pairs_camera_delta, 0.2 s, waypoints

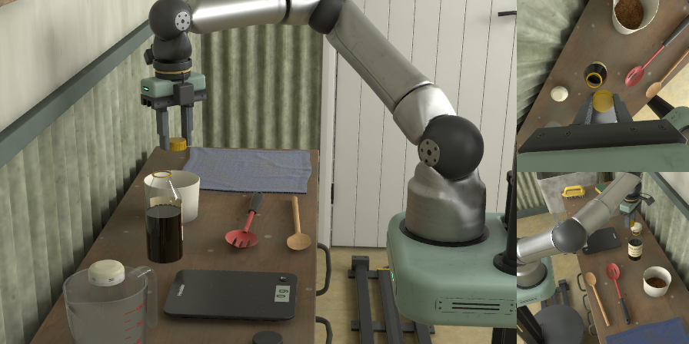R -152 -57 1534, 1 95 33, 80 -20 57, 36. Camera 1486, 0 -95 -33

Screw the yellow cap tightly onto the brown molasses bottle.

position x=-25 y=-1 z=+4 rotation rx=-0.2 ry=-7.0 rz=-1.8 grip=-10
